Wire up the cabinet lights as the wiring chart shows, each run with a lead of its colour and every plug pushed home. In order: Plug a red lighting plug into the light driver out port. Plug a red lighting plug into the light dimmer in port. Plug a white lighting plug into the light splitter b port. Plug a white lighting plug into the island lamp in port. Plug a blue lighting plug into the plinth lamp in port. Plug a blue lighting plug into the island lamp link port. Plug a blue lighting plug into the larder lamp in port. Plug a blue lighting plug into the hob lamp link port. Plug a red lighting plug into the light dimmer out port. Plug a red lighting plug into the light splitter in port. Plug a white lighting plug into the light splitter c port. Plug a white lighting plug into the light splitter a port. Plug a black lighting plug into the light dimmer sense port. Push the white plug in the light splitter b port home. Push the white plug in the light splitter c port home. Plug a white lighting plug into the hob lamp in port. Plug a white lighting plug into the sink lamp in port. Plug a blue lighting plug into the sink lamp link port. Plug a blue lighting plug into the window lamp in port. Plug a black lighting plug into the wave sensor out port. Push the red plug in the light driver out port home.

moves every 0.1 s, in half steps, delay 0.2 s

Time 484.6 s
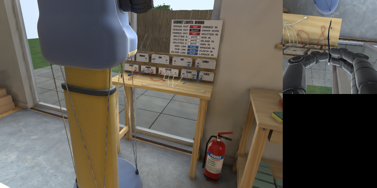C522 R466530692506599509408502539002t500486659i515508661m485512661e551405639

R568578471e562542493
R568578471e563544491
R569578469500500500500e572562492
R567578470e573568490
R568580471e566562486
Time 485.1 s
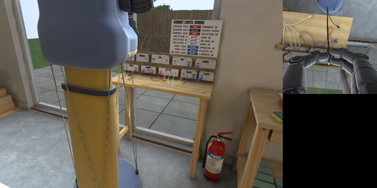C522 R485551684506599509408502539002t500486659i515508661m485512661e568418637

R568580471e559554483
R566578471e558552481
R562582478e551556484
R557590490e543562490
R546592509e528564500
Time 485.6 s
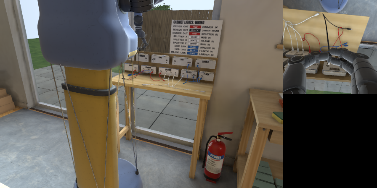C522 R504572677506599509408502539002t500486659i515508661m485512661e584434633

R532596524e514568511
R518596541e498570522
R507592551e488568528
R504584553e484564528
R506574550e484554523
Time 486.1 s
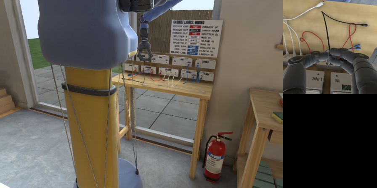C522 R512595684506599508408502539002t500486659i515508661m485512661e586452637

R509560545
R508544537e501550505
R505528526
R504518516
R501510510
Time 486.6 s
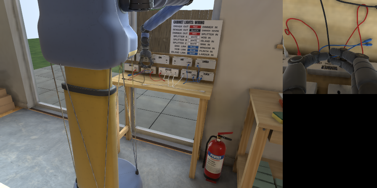C522 R515612695506599508408503539002t500486659i515508661m485512661e584465641

R499506506
R498502503
R497502501
hold
hold
